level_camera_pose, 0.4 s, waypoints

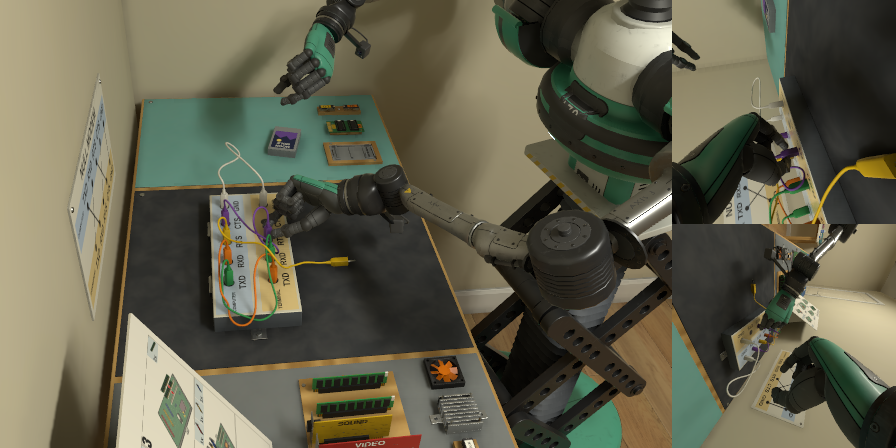R -54 610 1132, -77 58 -27, 34 1 -94, 14, tips 15 27 124, 15 68 126, 6 43 74, -10 40 66, -21 39 59. L -53 750 910, -75 54 -38, 47 4 -88, 3, tips 11 -38 122, 15 -66 126, 7 -45 63, -10 -42 56, -22 -42 51. Base. Camera 1629, 4 63 78, 100 -7 0
R486653533423558473534501406014t500500500i500500500m500500500r500500500l500500500 L487688478425554462547504412003t500500500i500500500m500500500r500500500l500500500 B500500500

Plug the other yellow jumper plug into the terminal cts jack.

R496658518443579479534500406014t499500500 L499675475421554471536503407014t503511502i500497499m499500508r500502506l501502508 B500501500
